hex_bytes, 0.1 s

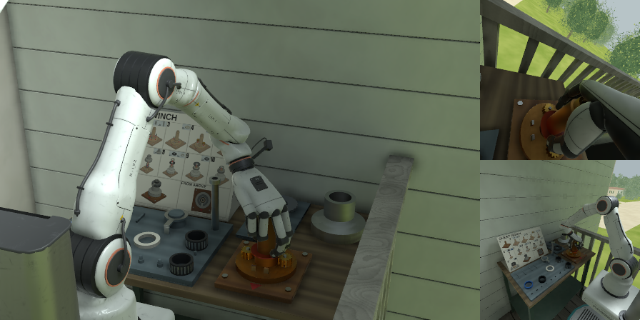R 75 860 1381, 1 100 1, 58 0 -82, 66, tips 21 23 176, 33 110 178, 9 110 178, -14 57 94, -30 56 84. Base. Camera 952, 0 42 91, 100 -1 0

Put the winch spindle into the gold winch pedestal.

8037FF79B80080080083F800800800800800800800800800800800800800800800800800800
